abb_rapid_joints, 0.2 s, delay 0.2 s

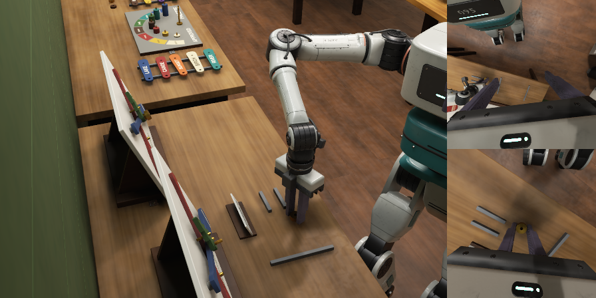R joints 98 41 -112 99 -86 72 -120, 472 -202 19, 0 0 -100, 6 100 0, 29. L joints 156 25 -114 85 147 -105 54, 350 130 434, 0 0 -100, 0 100 0, 128. Torso joints 314. Base. Camera 1249 396 997, -52 -59 -61, -74 68 -3
T_ROB_R: MoveAbsJ [98.4,40.7,-112.5,98.7,-86.0,72.3,-120.3], vmax, fine, tool0;
T_ROB_R: g_MoveTo 29.0;
T_ROB_L: MoveAbsJ [156.1,25.1,-114.4,85.1,146.9,-104.8,54.4], vmax, fine, tool0;
T_ROB_L: g_MoveTo 128.0;
Set_torso [314.3];
Set_base [0.0,0.0,0.0];

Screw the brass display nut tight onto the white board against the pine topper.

T_ROB_R: MoveAbsJ [102.5,41.5,-110.0,100.2,-83.5,76.9,-120.8], vmax, fine, tool0;
T_ROB_R: g_MoveTo 0.2;
